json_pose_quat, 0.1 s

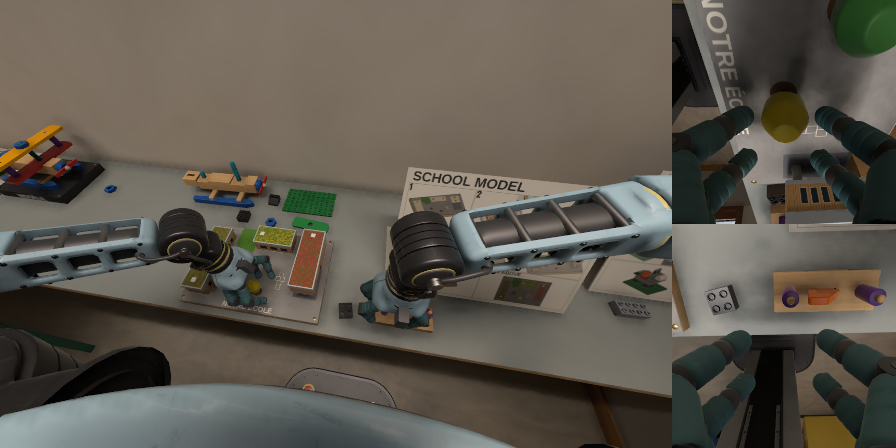R 276 -60 133, 0 0 -100, 0 -100 0, 45, tips 18 -30 131, 19 31 131, -19 30 131, -19 -31 131. L 303 223 59, 5 -30 -95, 100 1 5, 42, tips 19 29 131, 19 -29 131, -19 -29 131, -19 29 131. Base. Camera 125 14 588, 59 10 -80, 17 -98 0
{"right": {"position": [0.276, -0.060, 0.133], "rotation": [0.001, 1.000, 0.001, -0.002], "gripper": 0.045, "thumb": [0.018, -0.030, 0.131], "index": [0.019, 0.031, 0.131], "middle": [-0.019, 0.030, 0.131], "ring": [-0.019, -0.031, 0.131]}, "left": {"position": [0.303, 0.223, 0.059], "rotation": [0.125, 0.697, 0.700, -0.091], "gripper": 0.042, "thumb": [0.019, 0.029, 0.131], "index": [0.019, -0.029, 0.131], "middle": [-0.019, -0.029, 0.131], "ring": [-0.019, 0.029, 0.131]}, "base": [0.000, 0.000, 0.000]}

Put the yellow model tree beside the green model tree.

{"right": {"rotation": [0.000, 1.000, 0.001, -0.002], "thumb": [0.018, -0.031, 0.131], "index": [0.019, 0.030, 0.131], "ring": [-0.019, -0.030, 0.131]}, "left": {"position": [0.311, 0.223, 0.089], "rotation": [0.121, 0.699, 0.700, -0.083], "index": [0.019, -0.029, 0.130], "ring": [-0.019, 0.028, 0.130]}}
